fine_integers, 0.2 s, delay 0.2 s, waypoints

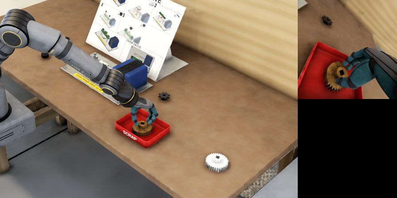R 417 -369 43, 0 0 -100, 93 -37 0, 31, tips 13 17 105, 21 61 105, 5 60 105. Base. Camera -460 -1306 1058, 56 58 -58, 73 -68 2
41687,-36914,4296,26008,17589,-1,3076,1275,1709,10458,2058,6081,10544,509,6010,10517,0,0,0

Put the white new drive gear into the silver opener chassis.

43252,-41103,6296,26016,17578,-3,4233,1282,1123,10458,2052,6677,10540,508,6670,10512,0,28,5
